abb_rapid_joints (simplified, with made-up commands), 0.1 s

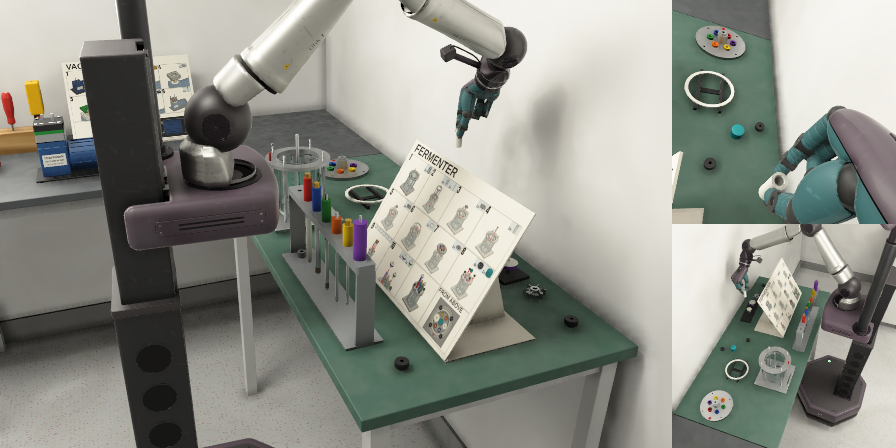R joints 11 45 21 74 28 60 -77, 600 136 286, -19 8 -98, 34 94 0, 3, tips 15 33 124, 16 58 126, 7 45 63, -10 42 56, -22 42 51. Torso joints 800. Base. Camera -54 -1091 711, 26 86 -43, 96 -29 0
MoveAbsJ [11.5,45.4,20.6,73.8,28.0,60.4,-77.1], v10, fine, tool0;
g_MoveTo 3.5;
Set_thumb [15.3,32.9,124.4];
Set_index [15.7,58.0,126.0];
Set_middle [6.7,44.8,62.9];
Set_ring [-10.0,42.1,56.2];
Set_little [-21.7,41.7,51.1];
Set_torso [800.2];
Set_base [0.0,0.0,0.0];

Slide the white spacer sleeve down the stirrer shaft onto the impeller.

MoveAbsJ [9.2,38.1,23.1,86.2,30.4,52.9,-75.5], v500, fine, tool0;
g_MoveTo 0.0;
Set_thumb [16.2,41.9,121.8];
Set_index [17.1,48.8,123.0];
Set_middle [6.6,44.2,63.4];
Set_ring [-10.4,41.6,56.7];
Set_little [-21.3,41.3,51.4];
Set_base [-0.1,-0.1,0.0];
